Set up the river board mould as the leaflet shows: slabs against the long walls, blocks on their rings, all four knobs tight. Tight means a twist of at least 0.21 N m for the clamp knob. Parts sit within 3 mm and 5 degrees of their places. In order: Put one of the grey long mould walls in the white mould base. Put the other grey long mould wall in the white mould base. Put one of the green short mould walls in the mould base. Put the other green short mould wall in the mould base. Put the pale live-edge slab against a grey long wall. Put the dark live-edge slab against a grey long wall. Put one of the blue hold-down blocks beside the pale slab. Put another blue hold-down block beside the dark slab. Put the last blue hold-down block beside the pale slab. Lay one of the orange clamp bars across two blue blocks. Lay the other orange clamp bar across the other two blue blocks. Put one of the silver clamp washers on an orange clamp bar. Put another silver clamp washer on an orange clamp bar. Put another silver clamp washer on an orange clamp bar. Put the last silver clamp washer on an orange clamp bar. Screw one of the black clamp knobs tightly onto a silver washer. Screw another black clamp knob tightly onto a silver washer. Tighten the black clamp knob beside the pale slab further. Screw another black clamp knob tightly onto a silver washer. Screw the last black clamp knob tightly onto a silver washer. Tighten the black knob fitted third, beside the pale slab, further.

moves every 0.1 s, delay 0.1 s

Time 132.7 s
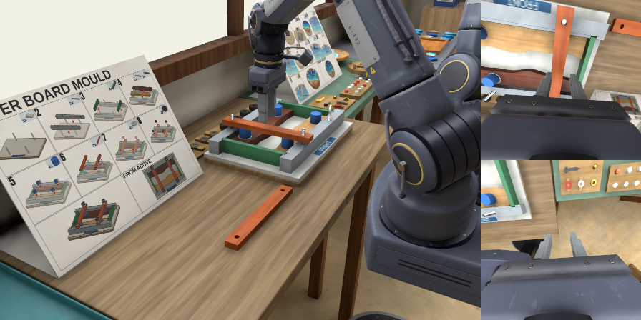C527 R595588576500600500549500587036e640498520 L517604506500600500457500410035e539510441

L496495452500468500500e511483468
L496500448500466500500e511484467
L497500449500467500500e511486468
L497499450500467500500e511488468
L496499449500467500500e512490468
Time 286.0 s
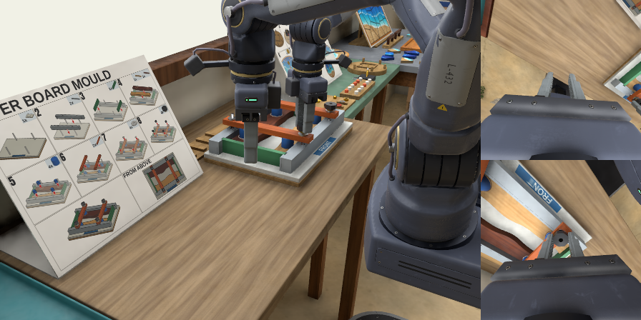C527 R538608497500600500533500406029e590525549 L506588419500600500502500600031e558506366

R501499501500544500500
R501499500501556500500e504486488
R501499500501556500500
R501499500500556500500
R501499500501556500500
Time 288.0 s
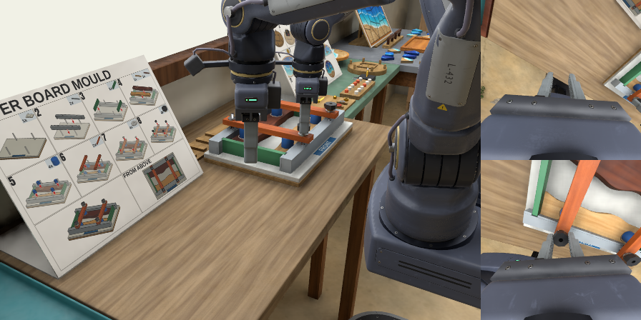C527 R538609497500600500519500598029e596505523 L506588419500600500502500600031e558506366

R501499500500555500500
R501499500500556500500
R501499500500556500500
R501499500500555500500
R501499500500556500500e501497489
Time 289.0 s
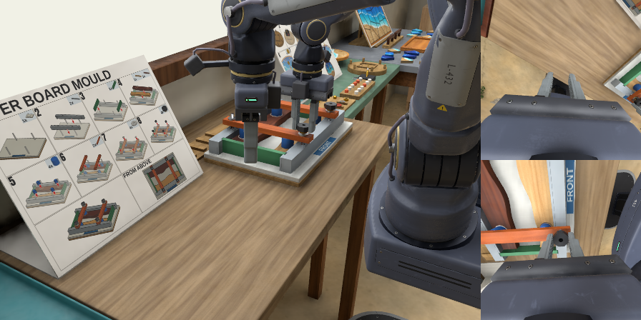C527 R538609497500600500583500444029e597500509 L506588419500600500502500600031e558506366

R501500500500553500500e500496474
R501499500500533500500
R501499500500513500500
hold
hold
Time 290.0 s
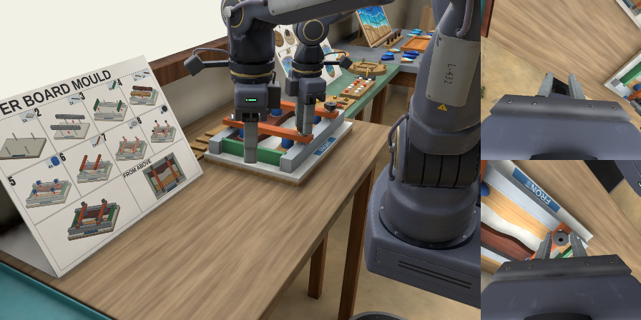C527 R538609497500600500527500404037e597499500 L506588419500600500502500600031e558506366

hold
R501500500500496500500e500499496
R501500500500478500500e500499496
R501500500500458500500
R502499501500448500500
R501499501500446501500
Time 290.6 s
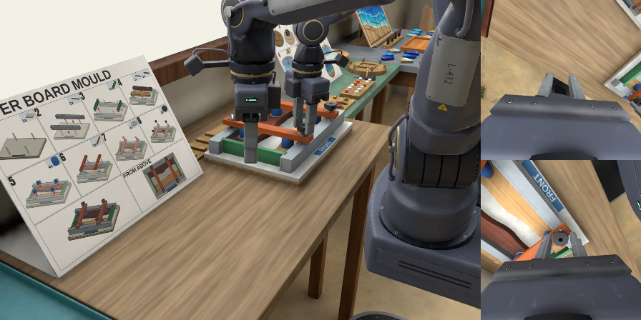C527 R538609497500600500554500416037e597499500 L506588419500600500502500600031e558506366

R501499500500445501500
R501500500500444500500
R502500500500445500500
R501499500500445500500
R502499500500444500500
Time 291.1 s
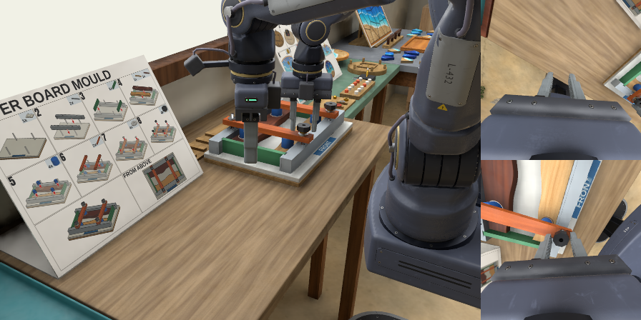C527 R538609497500600500599500488037e597500509 L506588419500600500502500600031e558506366

R501499501500444500500
R501500501500445500500
R501499500500446500500
R501499500500444500500
R501499500500445500500
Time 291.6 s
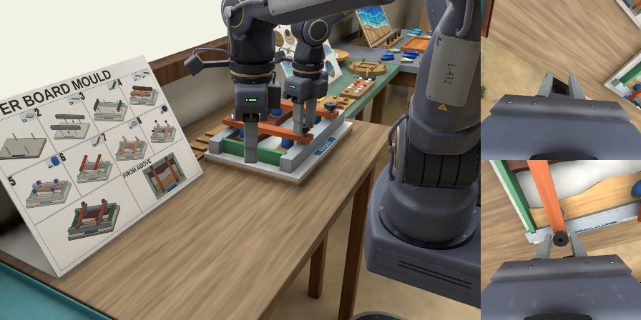C527 R538609497500600500558500582037e597502516 L506588419500600500502500600031e558506366

R501500500500445500500
R501500500500445500500
R501500500500446500500
R501499500500445500500
R501499500500445500500
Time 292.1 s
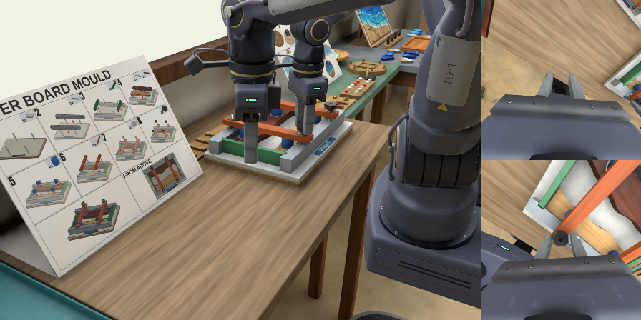C527 R538609497500600500464500593037e596504523 L506588419500600500502500600031e558506366

R501500500500444500500
R501500500500445500500
R501500500500444500500
R501499500500446500500e498509516
R502500501500444500500
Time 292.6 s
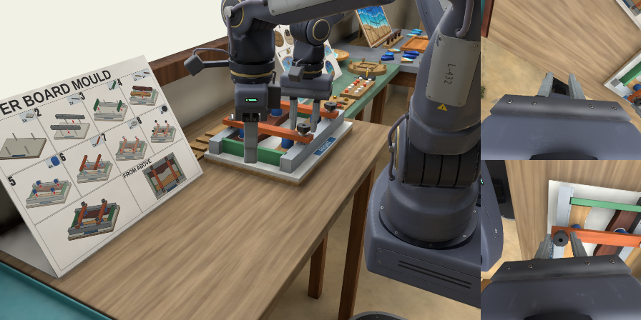C527 R538609497500600500403500522037e595508530 L506588419500600500502500600031e558506366

R501500501500445500500
R501500500500445500500
R501499499500444500500
R501499500500445500500
R501499500500446501500
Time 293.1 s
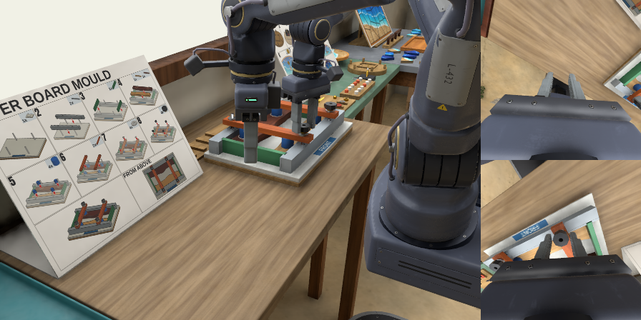C527 R538609497501600500428501431037e594513537 L506588419500600500502500600031e558506366

R501500500500445500500
R501500500500444500500e495518520
R501500500500448500500
R501500501500467500500
R501500500500486500500
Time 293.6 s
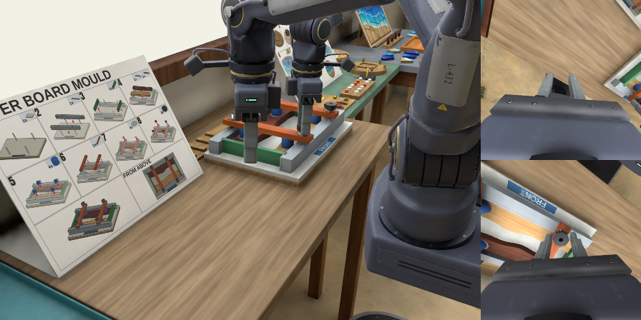C527 R538609497500600500515500401037e592520545 L506588419500600500502500600031e558506366

R501499500
R501499500500500500463
R501499500
hold
hold
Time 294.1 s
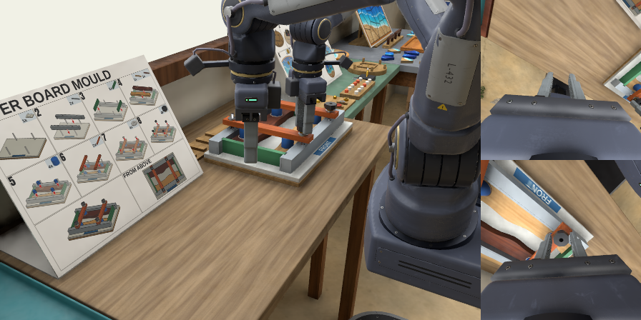C527 R538609497500600500528500404030e591521546 L506588419500600500502500600031e558506366

hold
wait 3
R501500500500522500500
R501500500500545500500
R501500500500556500500
R501500500500556500500
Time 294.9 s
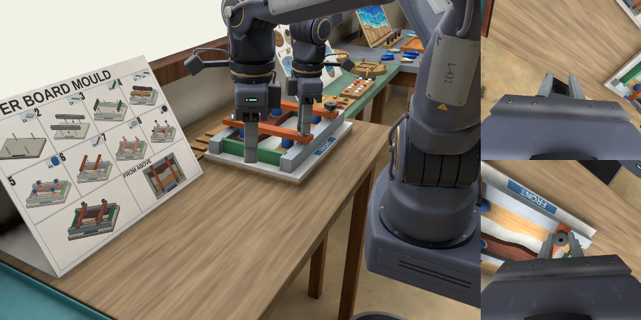C527 R538609497500600500498500400029e592519544 L506588419500600500502500600031e558506366

R501500500500557500500
R501500501500556500500
R501500501500556500500e503491489
R501500501500556500500
R501500501500556500500
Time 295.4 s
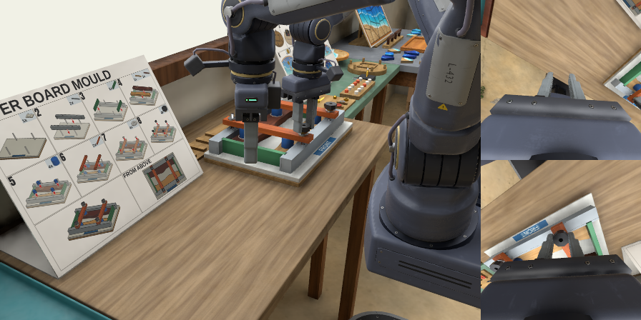C527 R538609497500600500415500447029e594512537 L506588419500600500502500600031e559506366

R501500500500556500500
R501500500500556500500
R501500500500556500500
R501500501500557500500
R501500501500557500500
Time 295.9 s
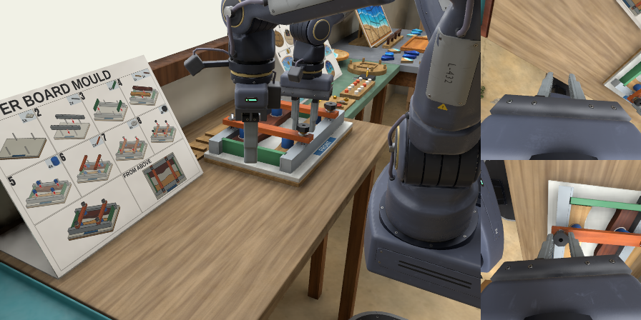C527 R538609497500600500409500542029e595508530 L506588419500600500502500600031e558506366

R501500500501557500500
R501500500501555500500
R501500500500557500500
R501500500500556500500
R501500500500556500500
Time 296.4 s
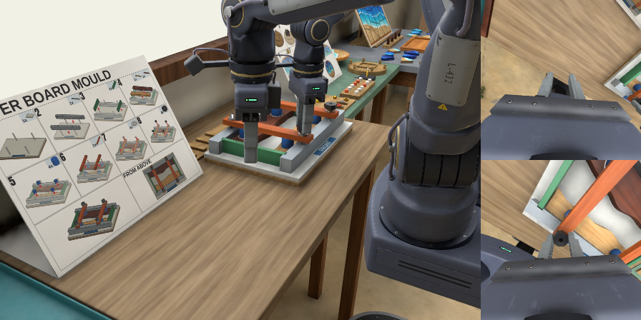C527 R538609497500600500487500599029e596504522 L506588419500600500502500600031e558506366

R501500500500557500500
R501500500500556500500
R501500500500556500500
R501500500500556500500e500497489
R501500500500555500500
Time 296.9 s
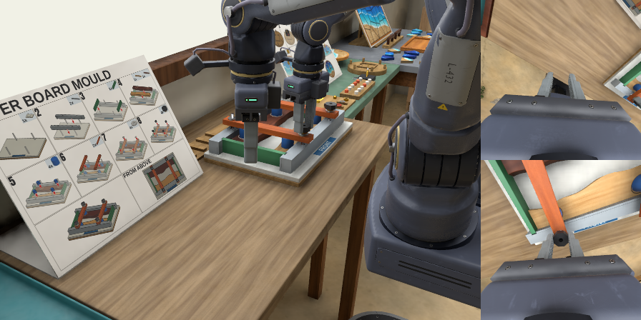C527 R538609497500600500576500565029e597502515 L506588419500600500502500600031e558506366

R501500500500555500500
R501500500500555500500
R501500500500557500500
R501500500500557500500
R501500500500555500500
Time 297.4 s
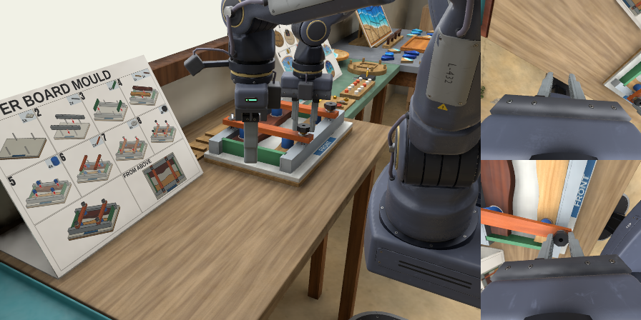C527 R538609497500600500596500471029e597500508 L506588419500600500502500600031e558506366

R501500500500555500500
R501500500500556500500
R501500500500552500500e499499472
R501500500500534500500
R501500500500514500500
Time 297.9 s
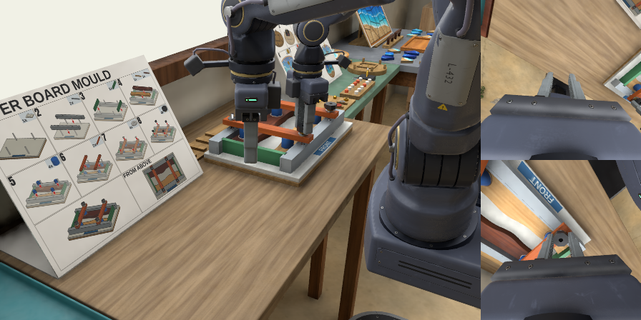C527 R538609497500600500530500405029e597499497 L506588419500600500502500600031e558506366

hold
hold
R501500500500499500515
R501500500500499500508
hold
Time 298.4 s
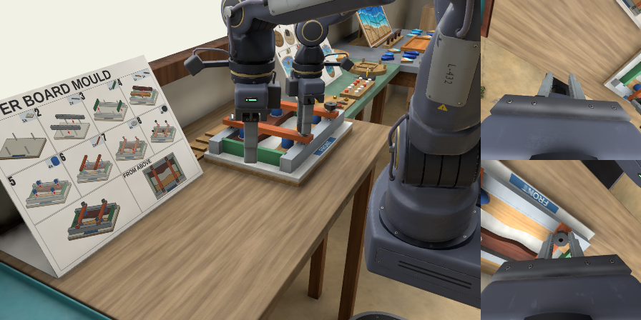C527 R538609497500600500518500402031e597499495 L506588419500600500502500600031e558506366

hold
hold
hold
R501499500500497500500e500500496
R501499500500478500500e500500497
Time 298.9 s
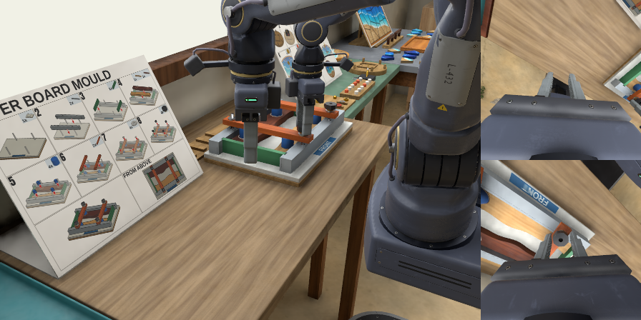C527 R538609497500600500519500402037e597499495 L506588419500600500502500600031e558506366

R501499500500458500500
R502500500500448500500
R501500501500445500500
R501499500500445500500
R501499500499444500500
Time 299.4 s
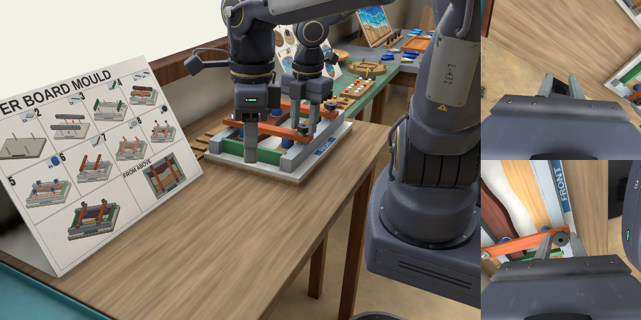C527 R538609497500600501582500443037e597499499 L506588419500600500502500600031e558506366

R502499500499444500500
R502500501500445500500
R501500500500445500500
R501499500500445500500
R501499501500445500500
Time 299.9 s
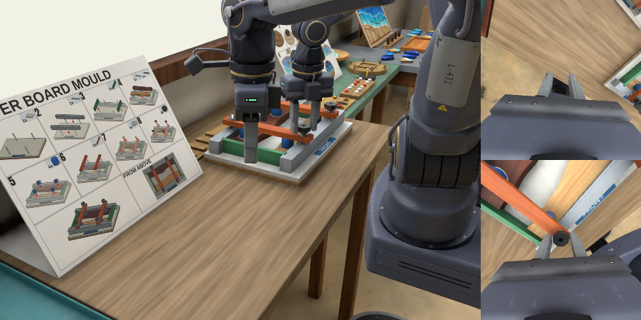C527 R538609497500600500593500537037e597500508 L506588419500600500502500600031e558506366

R501499501500445500500
R501500500500445500500
R501500500500445500500
R502500500500446500500
R501499500500445500500
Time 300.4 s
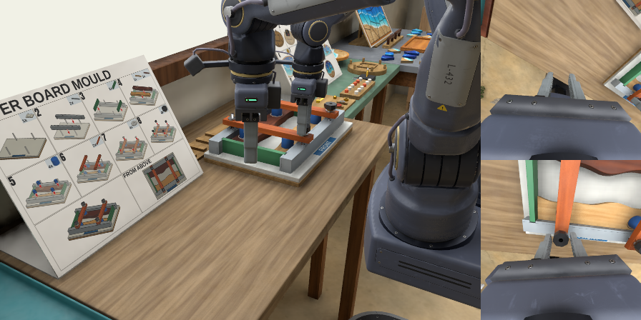C527 R538609497500600500521500598037e596502515 L506588419500600500502500600031e558506366

R501499500500445500500
R501499500500445500500
R501500500500445500500
R501500500500445500500
R501500500500445500500
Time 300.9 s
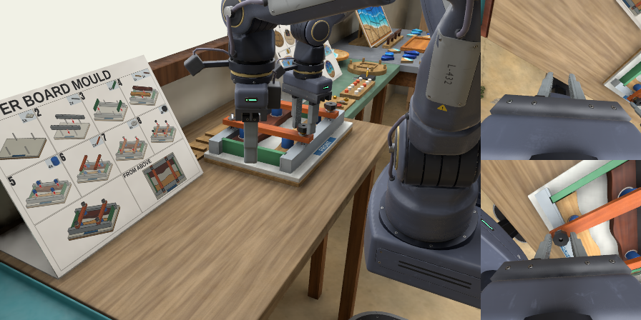C527 R538609497500600500431500572037e596504522 L506588419500600500502500600031e558506366

R501499500500444500500
R501499500500444500500
R501500500500445500500
R501500500500446500500
R501500501500446500500
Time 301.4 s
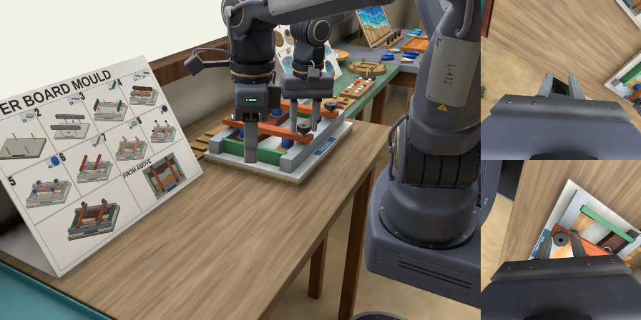C527 R538609497500600500400500491037e595508529 L506588419500600500502500600031e558506366

R501499501500444500500
R501499500500444500500
R501499500500445500500
R501500500500446500500
R501500500500445500500e495515519
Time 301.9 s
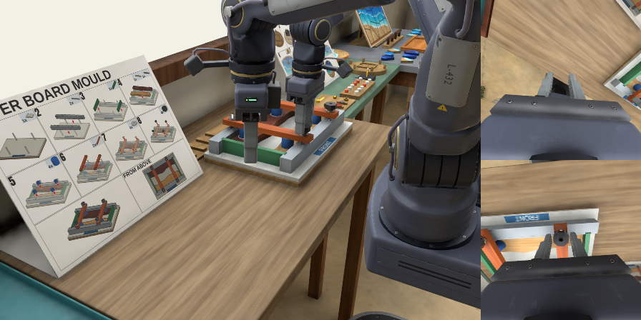C527 R538609497500600500461500408037e594512536 L506588419500600500502500600031e558506366

R501500500500449500500
R501500500500467500500
R502500500500487500500
R501499499
R501499500500500500463
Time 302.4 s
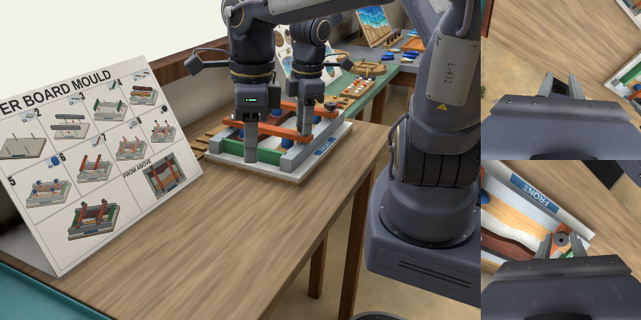C527 R538609497500600500519500402037e592517542 L506588419500600500502500600031e558506366

hold
hold
hold
hold
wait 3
R501500500500523500500
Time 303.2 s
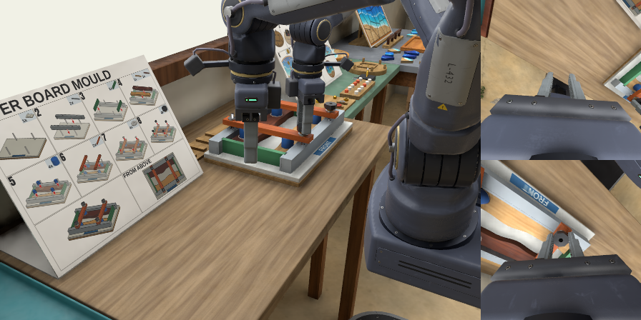C527 R538609497500600500519500402029e592517542 L506588419500600500502500600031e558506366

R501500500500545500500
R501500500500556500500
R501500500500556501500
R501500501500556501500
R501500501500557500500
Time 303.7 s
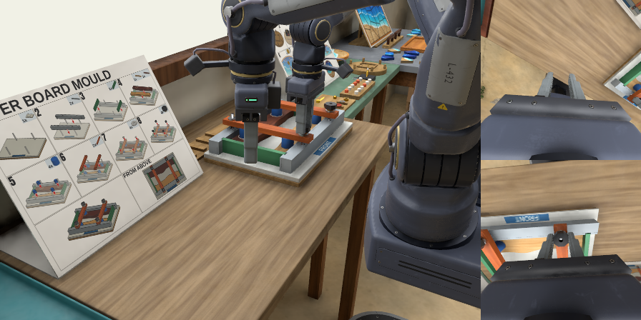C527 R538609497500600500443500418029e593513537 L506588419500600500502500600031e558506366

R501500501500556500500
R501500501500556500500
R501500501500556500500
R501500501500557500500
R501500501501557500500
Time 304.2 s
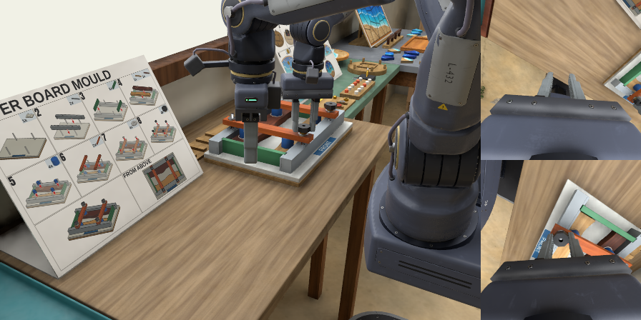C527 R538609497500600500400500504029e595508530 L506588419500600500502500600031e558506366

R501500501501555500500
R501500501500557500500
R501500501500557500500e501495489
R501500501500556500500
R501500501500556500500
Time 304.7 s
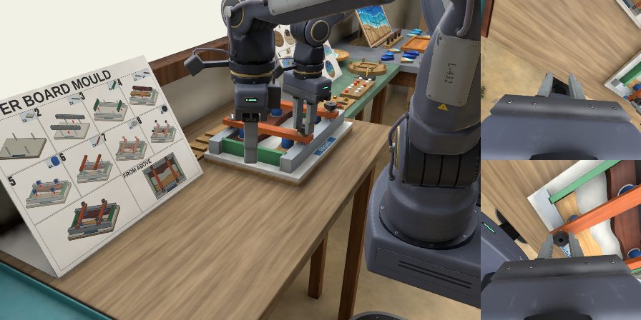C527 R538609497500600500449500586029e596505523 L506588419500600500502500600031e558506366

R501500500500557500500
R501500500500557500500
R501500500500556500500
R502500500500556500500
R501500500500555500500
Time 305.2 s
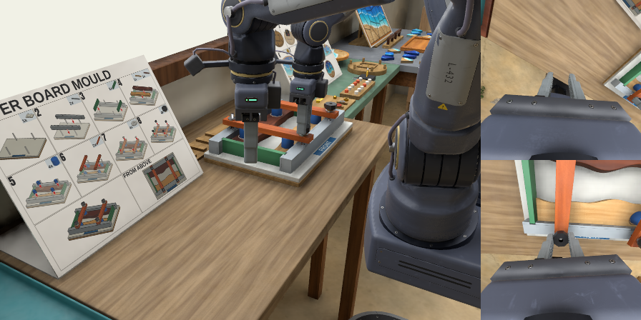C527 R538609497500600500544500590029e596502516 L506588419500600500502500600031e558506366

R501500500500557500500
R501500500500557500500
R501500500500556500500
R501500500500557500500
R501500500500556500500
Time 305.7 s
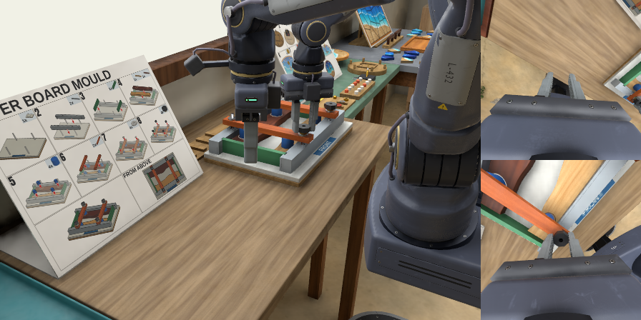C527 R538609497500600500599500510029e597500508 L506588419500600500502500600031e558506366

R501500500500555500500
R501500500500556500500
R501500500500557500500
R501500500500556500500
R501500500500556500500
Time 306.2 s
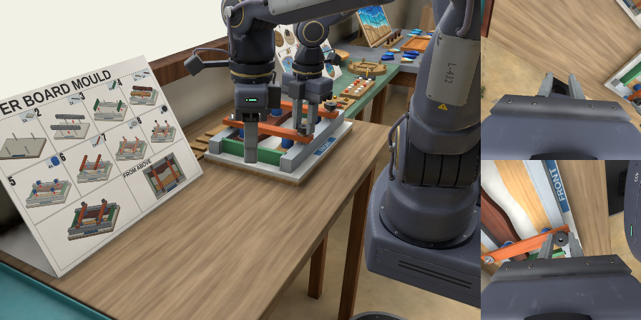C527 R538609497500600500563500423029e597499499 L506588419500600500502500600031e559506366

R501500500500553500500e498502466
R501500500500534500500
hold
R501500500500502500500
hold
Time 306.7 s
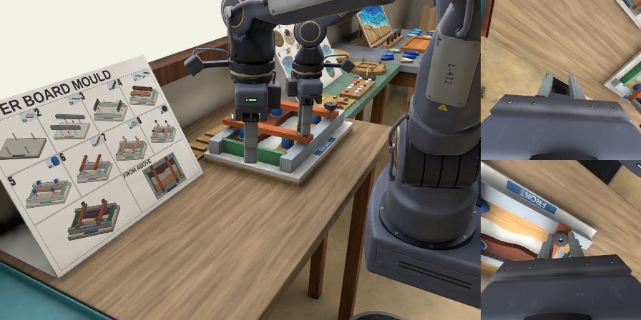C527 R538609497500600500508500400029e596499488 L506588419500600500502500600031e558506366

R501500500500500500515
R501500500500500500508
hold
hold
R501499500
hold
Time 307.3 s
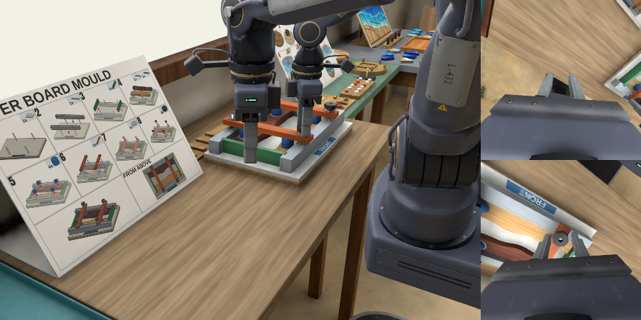C527 R538610497500600500508500400042e596499488 L506588419500600500502500600031e558506366

R501498500e501500496
R501491501e505498493
R501483501500499500503e509497490
R499471506500494500500e513496492
R496466513500488500500e513496501
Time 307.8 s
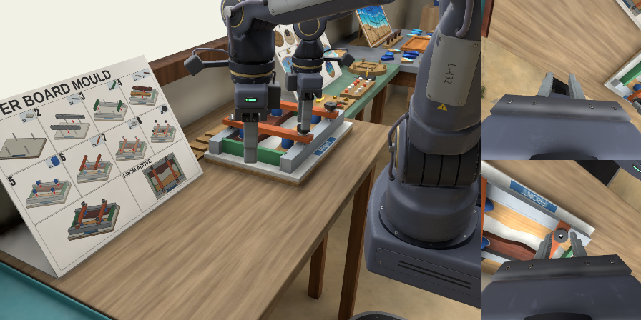C527 R538605497500600500509500400037e598499485 L506588419500600500502500600031e558506366

R491475523500478500500e503498514
R488491532500470500500e491501523
R486500537500467500500e485503526
R486500538500466500500e484505526
R486499537500466500500
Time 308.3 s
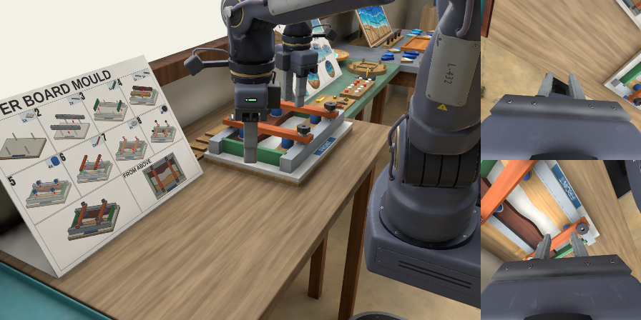C527 R531597511500600500551500414040e598498492 L506588419500600500502500600031e558506366

R486499537500465501500
R486500537500465501500
R486500537500466500500
R486500537500466500500
R486499536500466500500
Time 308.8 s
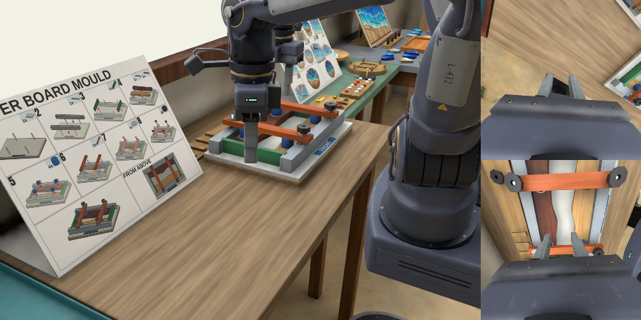C527 R524597528500600500589500454040e590502505 L506588419500600500502500600031e558506366

R486499536500466501500
R486499536500466501500
R486500537500466500500
R486500537500466500500
R486499536500466501500
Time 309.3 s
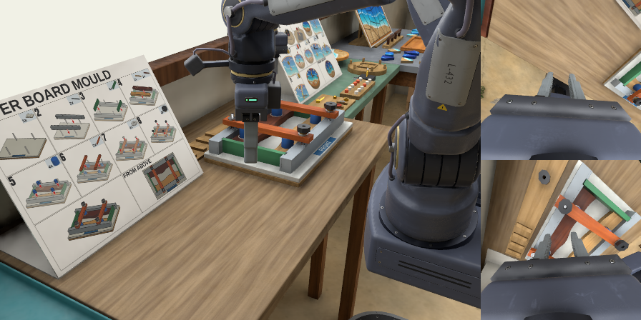C527 R515597549501600500598499519040e583509518 L506588419500600500502500600031e558506366

R486499536500466501500
R486499536501466500500
R486501537501466500500
R486505534500467501500
R488513533500469501500
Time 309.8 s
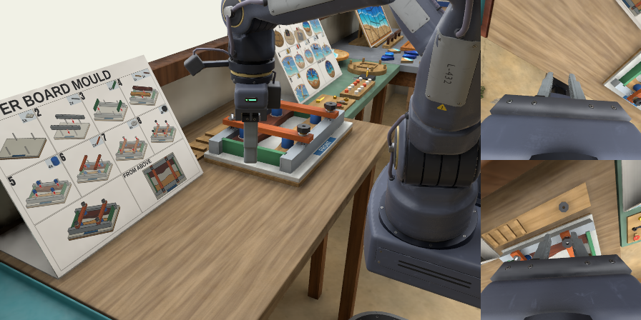C527 R507597567500600500570500571040e576520530 L506588419500600500502500600031e558506366

R492530521500480500500
R497545509500491500500
R500545501
R501535500
R501519500501500501500
